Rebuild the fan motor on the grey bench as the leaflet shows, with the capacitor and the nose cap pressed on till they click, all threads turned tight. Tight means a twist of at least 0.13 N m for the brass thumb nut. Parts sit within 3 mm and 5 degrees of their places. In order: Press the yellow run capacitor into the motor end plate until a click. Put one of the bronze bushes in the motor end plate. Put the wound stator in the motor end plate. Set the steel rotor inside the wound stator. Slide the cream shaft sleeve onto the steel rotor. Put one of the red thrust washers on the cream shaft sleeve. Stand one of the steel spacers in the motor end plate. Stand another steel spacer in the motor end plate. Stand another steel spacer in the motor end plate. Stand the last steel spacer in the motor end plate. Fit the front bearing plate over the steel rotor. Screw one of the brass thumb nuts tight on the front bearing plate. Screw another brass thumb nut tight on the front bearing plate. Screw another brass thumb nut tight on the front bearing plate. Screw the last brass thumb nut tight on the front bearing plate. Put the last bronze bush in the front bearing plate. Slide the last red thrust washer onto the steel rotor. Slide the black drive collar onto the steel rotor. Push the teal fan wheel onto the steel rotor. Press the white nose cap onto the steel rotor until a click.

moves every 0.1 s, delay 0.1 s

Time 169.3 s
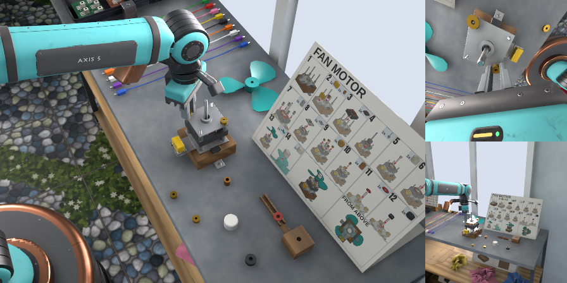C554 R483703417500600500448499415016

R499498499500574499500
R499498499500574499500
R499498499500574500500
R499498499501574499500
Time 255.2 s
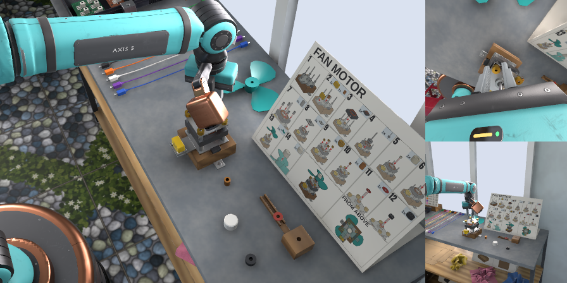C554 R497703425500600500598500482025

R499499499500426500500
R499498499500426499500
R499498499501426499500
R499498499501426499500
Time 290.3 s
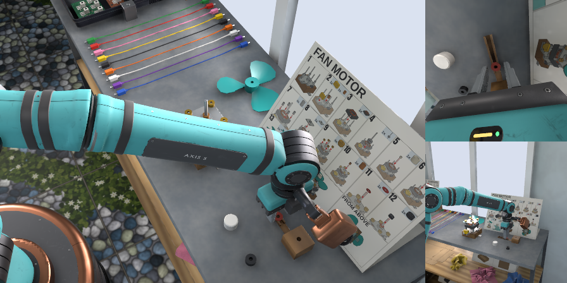C554 R535729363500600500587500549034

hold
hold
hold
R499499500500500500466
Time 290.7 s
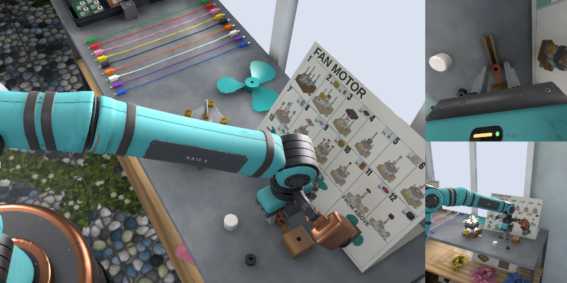C554 R535731363500600500587500549034

hold
hold
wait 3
R499496501
R498492501
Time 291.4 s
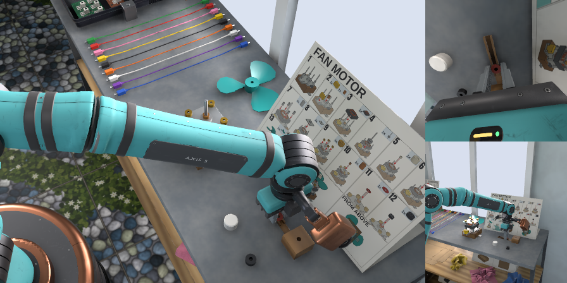C554 R535731363500600500587500549021

R496481504
R492469509
R484458518
R476452528
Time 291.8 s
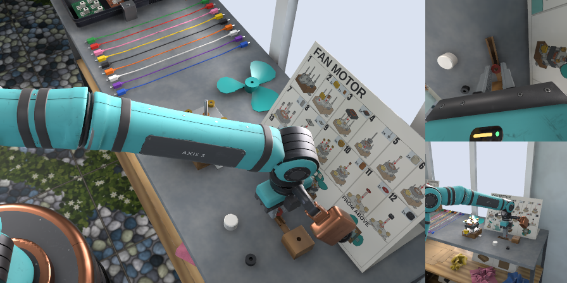C554 R533723365500600500587500549021

R469452537
R464453544
R462455547
R460455548
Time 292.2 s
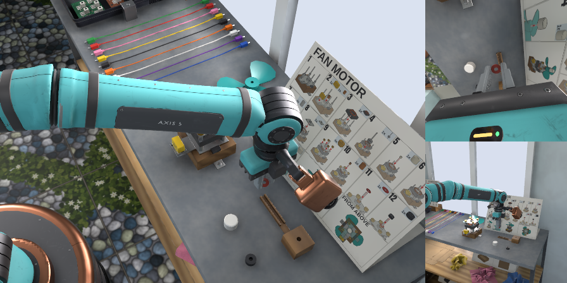C554 R524710376501600500587500549021

R460455548
R460456547
R460456547
R460457547
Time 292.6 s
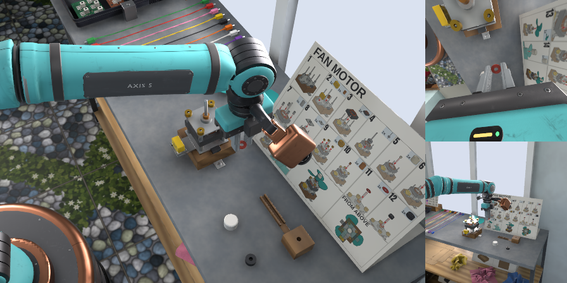C554 R512696392501600500587500549021

R460463547
R462471546
R467486540
R473499532
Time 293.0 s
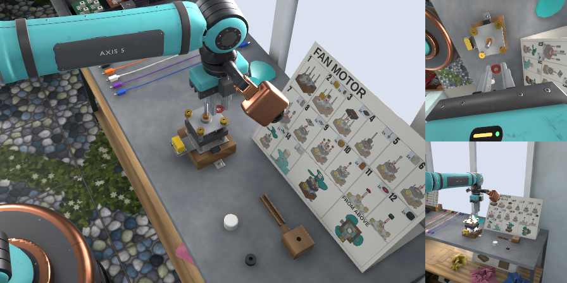C554 R498684409501600499587500549021

R482507521
R490508512
R495505505
hold
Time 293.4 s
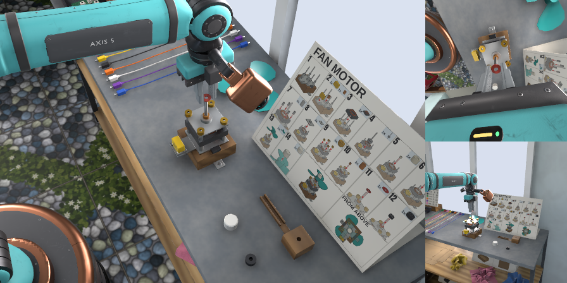C554 R494686414500600500587500549021

hold
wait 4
R500499498
hold
hold
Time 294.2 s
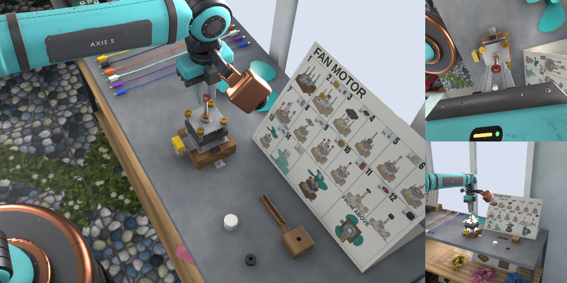C554 R493686414500600500587500549021

R499499499
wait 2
R499501500
R499503500
R499504500
R499504499
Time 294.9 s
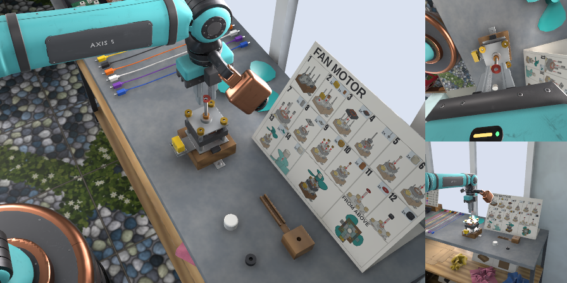C554 R493687414500600500587500549021

R499503499
hold
hold
hold
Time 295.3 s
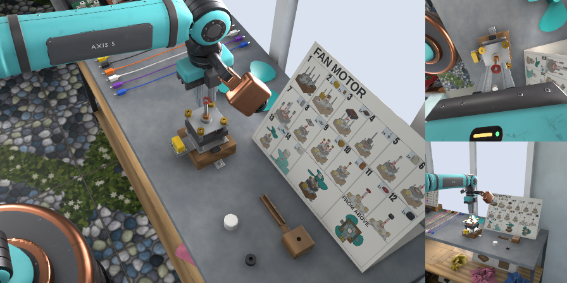C554 R493688414500600500587500549021

R499503499
R499508499
R499516499
R499522500
R500525500
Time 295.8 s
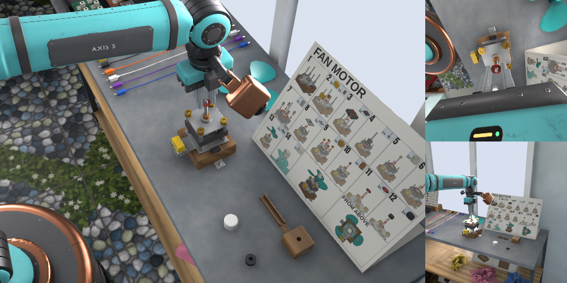C554 R493691414500600500587500549021

R499524500
R499518499
R499511499
R499505499
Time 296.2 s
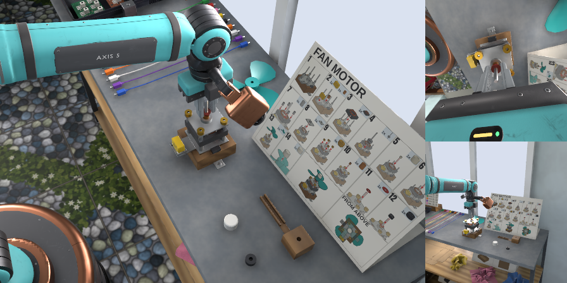C554 R494699414500600500587500549021

hold
hold
hold
R499499500500500500510
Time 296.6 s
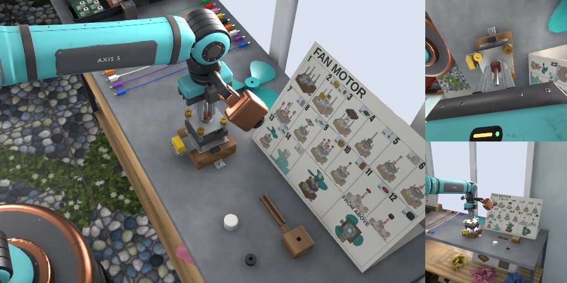C554 R493701414500600500587500549021

R499499499500500500508
hold
hold
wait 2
R500496500
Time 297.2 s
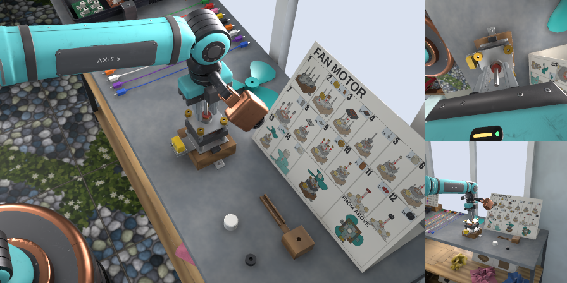C554 R493701414500600500587500549029

R500492499
R500482498
R500470497
R500456495
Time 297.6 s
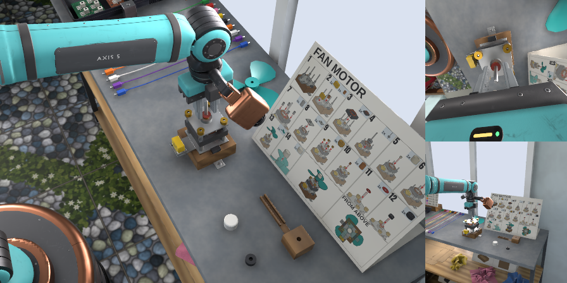C554 R494698414500600500587500549029

R501447492
R504452485
R506465477500500500509
R510489465
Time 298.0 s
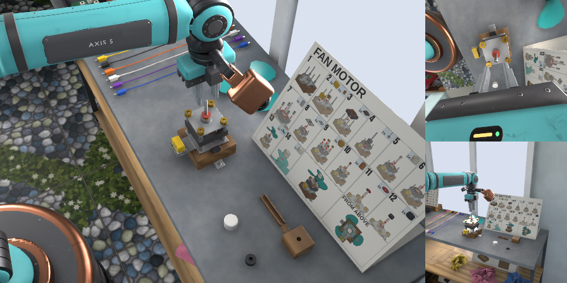C554 R494682411500600500587500549030

R513509455
R516525448
R517533444
R518537443
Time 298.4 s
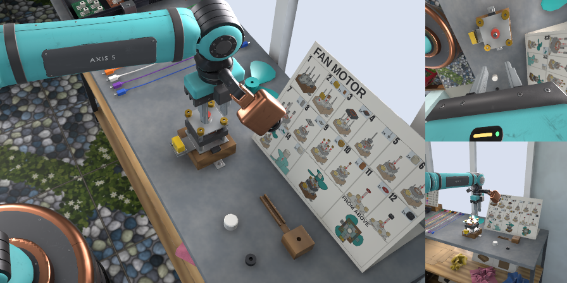C554 R499685397500600500587500549038

R517538442
R517538442
R517538442
R518538443
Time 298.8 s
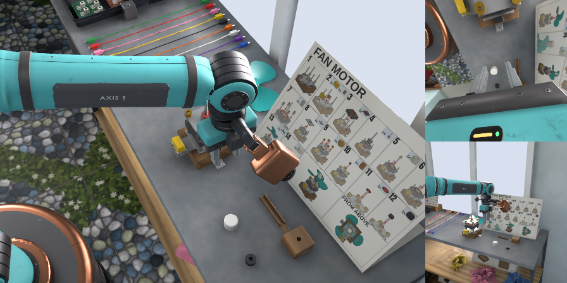C554 R506699376500600501587500549038

R518538443
R518538443
R518538442
R517538443
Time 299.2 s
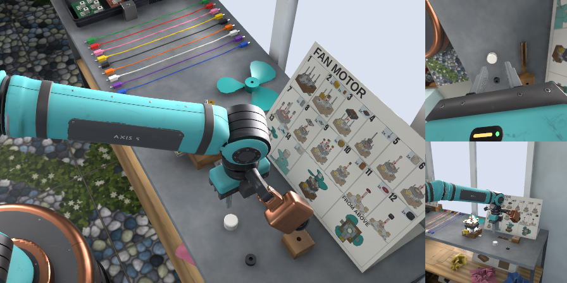C554 R511710360500600501587500549038

R517536445
R514532452
R511526461
R507517474
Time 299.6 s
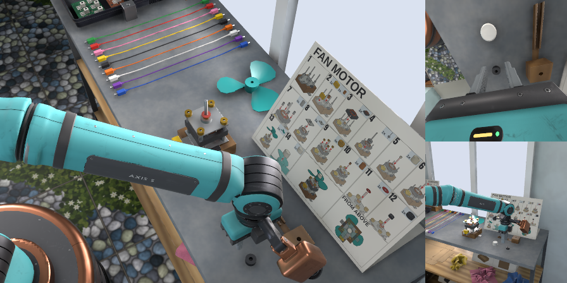C554 R517722343500600501587500549038

R504509485
R502503493
hold
hold
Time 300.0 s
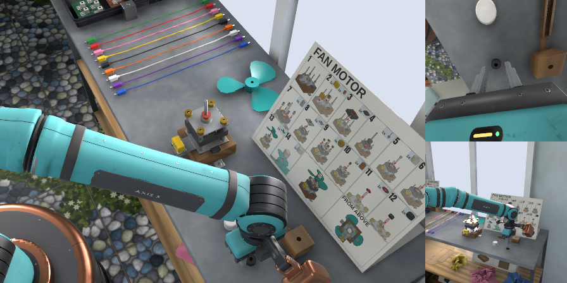C554 R518726337500600500587500549038

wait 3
R499499501
R499499502
hold
hold
R499498501
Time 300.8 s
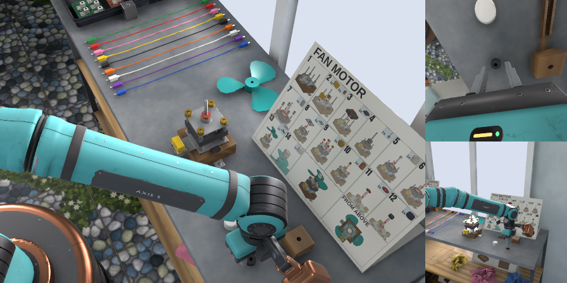C554 R518726337500600500587500549038

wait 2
R499500501
R498503501
R498509501
R498514501
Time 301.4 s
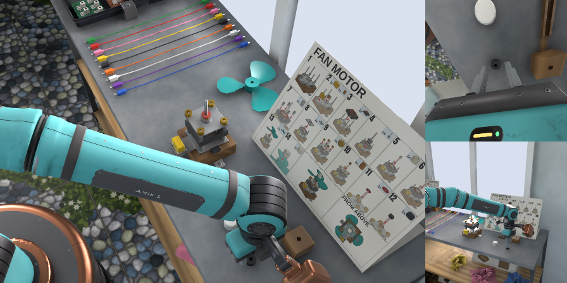C554 R518727338500600500587500549038

R499514501
R499510501
hold
R499501500
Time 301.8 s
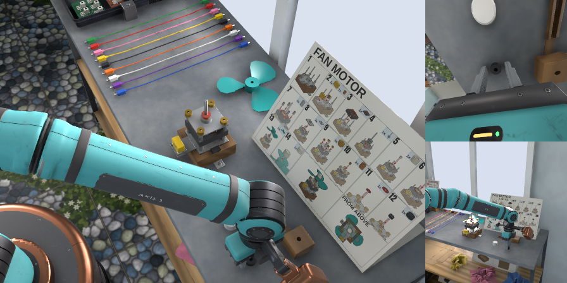C554 R518731338500600500587500549038

hold
R499499500500500500462
hold
hold
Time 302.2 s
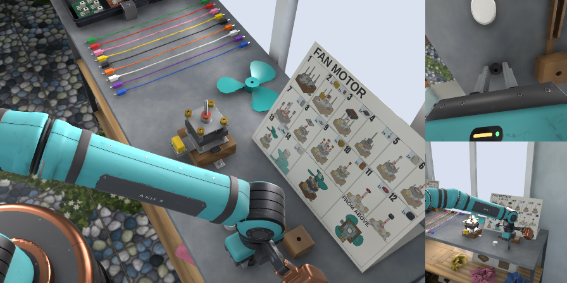C554 R518732338500600500587500549022

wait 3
R499496501
R499492502
R498481505
R496470511
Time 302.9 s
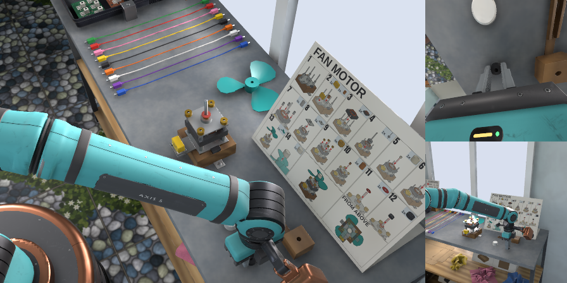C554 R518731338500600500587500549021

R492460523
R488455535
R484455548
R481458556
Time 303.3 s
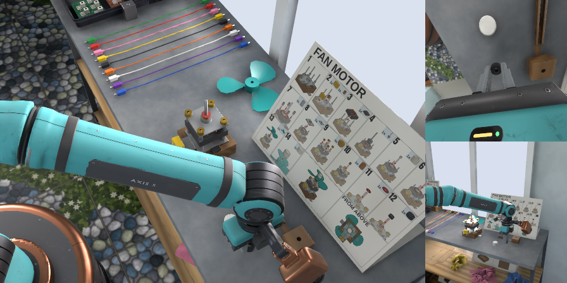C554 R516720343500600500587500549021

R479460561
R479461563
R479461563
R479461563
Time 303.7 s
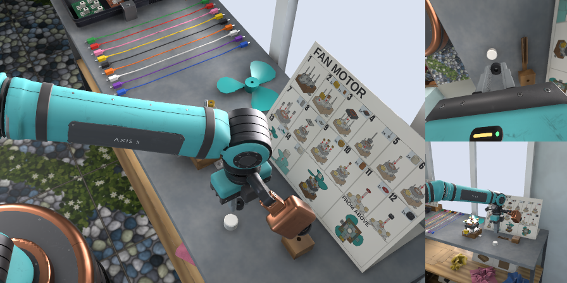C554 R510707362500600499587500549021

R479462563
R479462562
R478462562
R479462562
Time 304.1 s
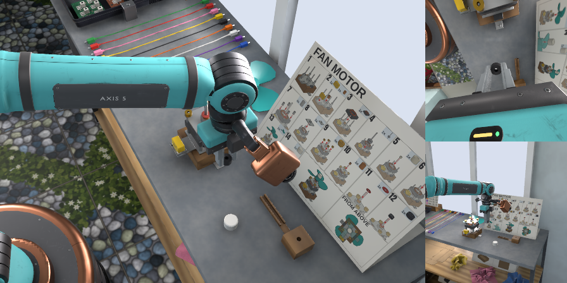C554 R504695382500600499587500549021

R479467562
R480474560
R482487553
R485498543
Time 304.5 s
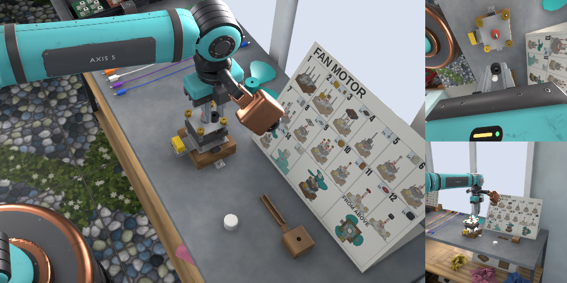C554 R497684402500600499587500549021

R490505528
R494506516
R497504507
hold
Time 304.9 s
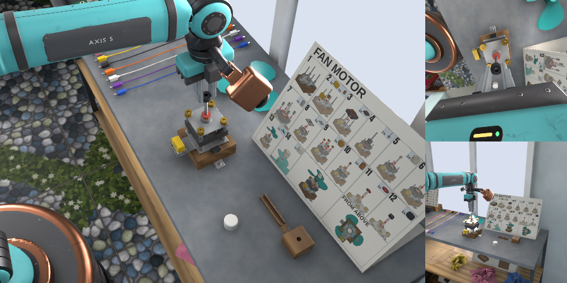C554 R493684414500600500587500549021

hold
hold
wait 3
R500498498
hold
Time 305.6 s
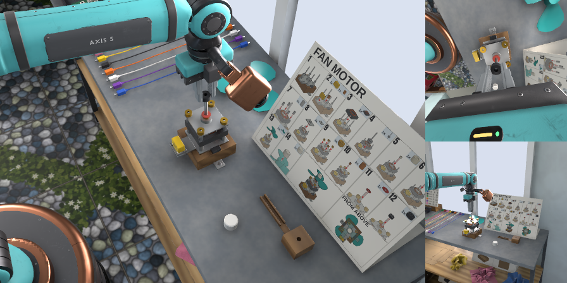C554 R493685415500600500587500549021

hold
R499499499
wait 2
R499501499
R499503499
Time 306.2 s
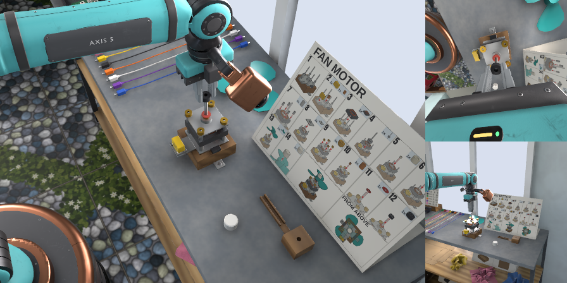C554 R493685414500600500587500549021

R499504499
R499504499
R499503499
hold
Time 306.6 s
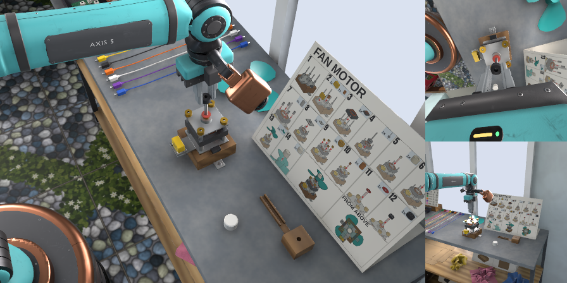C554 R493686414500600500587500549021

hold
hold
R499505500
R500513500
R500523500
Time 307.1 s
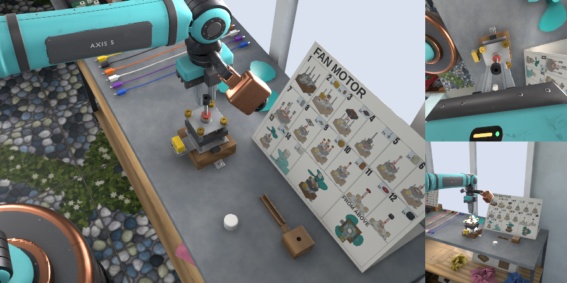C554 R493688414500600500587500549021

R500530499
R499526499
R499519499
R499509500
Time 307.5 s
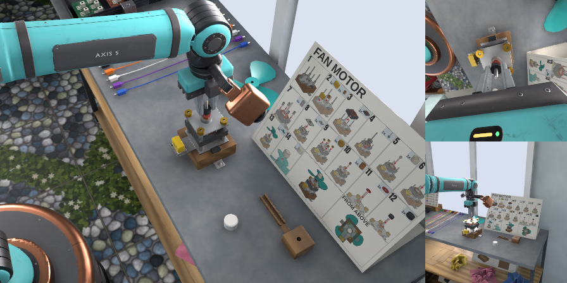C554 R494697414500600500587500549021

hold
hold
R499499499
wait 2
R499499499500500500510
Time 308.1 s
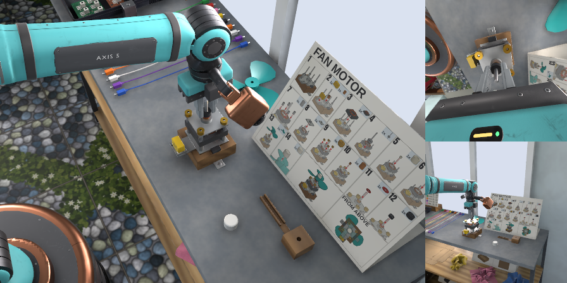C554 R494698414500600500587500549021

R499499499500500500509
hold
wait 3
R499496500
R499491500500499500500
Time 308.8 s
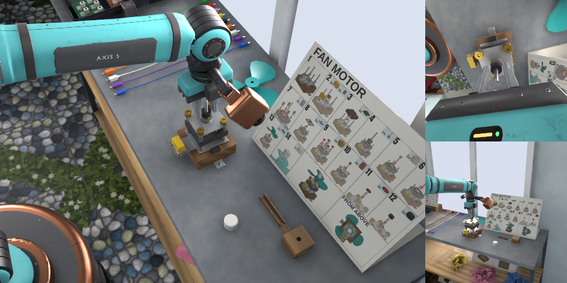C554 R493699414500600500587500549030

R500478501500498500500
R500464501500496500500
R502453504500491500500
R504449506500486500500
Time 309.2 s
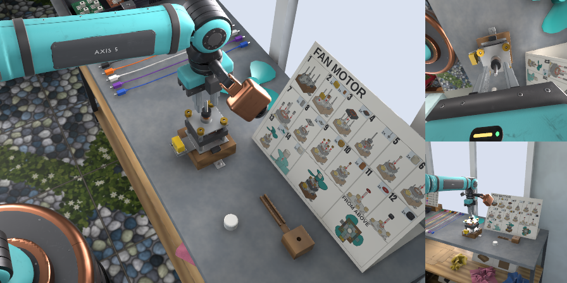C554 R494691414500600500586500551030

R508459512500475500500
R511474517500464500524
R514490522500454500500
R516501526500448500500
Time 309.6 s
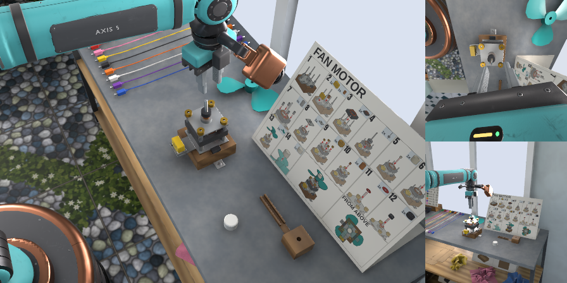C554 R496679418500600500568500574045

R517506527501445500500
R517508528501444500500
R517508527501444500500
R517509528501444500500
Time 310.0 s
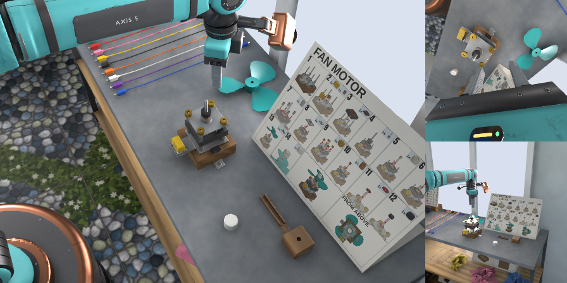C554 R502681427500600500513500599054

R517512528501444500500
R517517527501444500500
R518524527500444500500
R518529527500444500500
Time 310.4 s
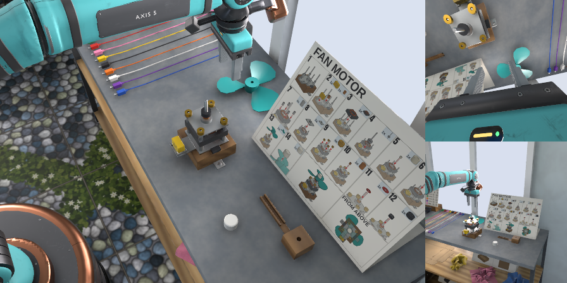C554 R508686437500600500451500587054

R518534527500443500500
R517536527501443500500
R517537527501444500500
R517537527501444500500
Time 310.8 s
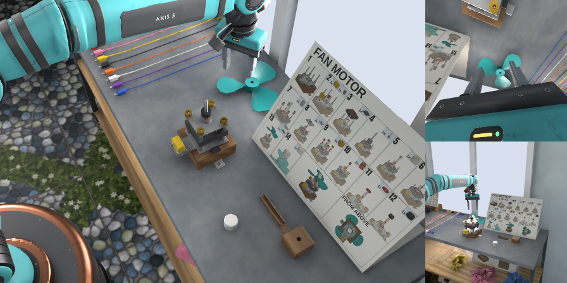C554 R515698447500600499406500533054

R517537527501444500500
R518537527500444500500
R518537527500444500500
R518536526500445500500
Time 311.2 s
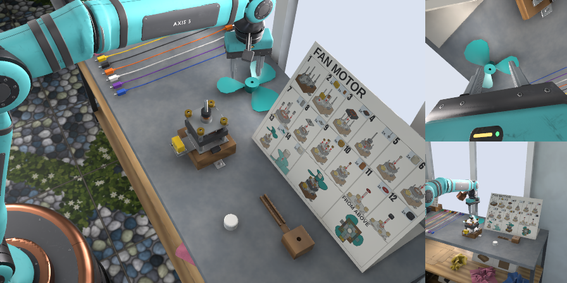C554 R520709455500600500402500478054

R515533524500450500500
R512527520500457500500
R508519514500470500500
R505510508500482500500
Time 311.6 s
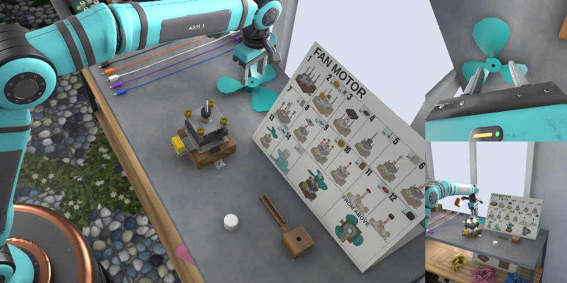C554 R525720463500600500429500430054

hold
hold
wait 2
R500501499
R500503499501499500500
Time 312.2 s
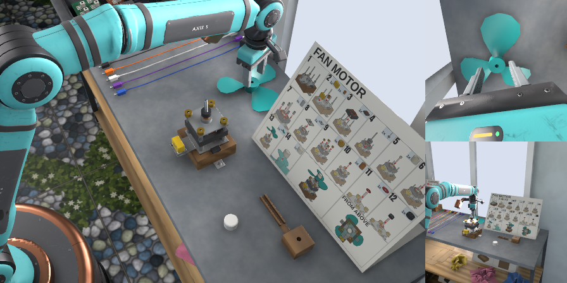C554 R526722464500600500437500423054

R500509499
R500513499500498500500
R500513499
R500509499
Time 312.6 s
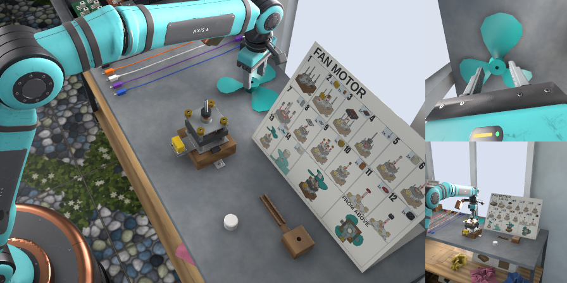C554 R526725464500600500437500422054

hold
hold
R499499499
R499499499501500500460
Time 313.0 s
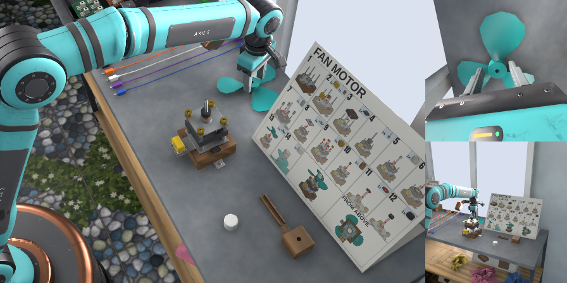C554 R526728464500600500438500421054

R499499499501500500460
R499499499500500500460
R500499499500500500490
R500499499500500500490
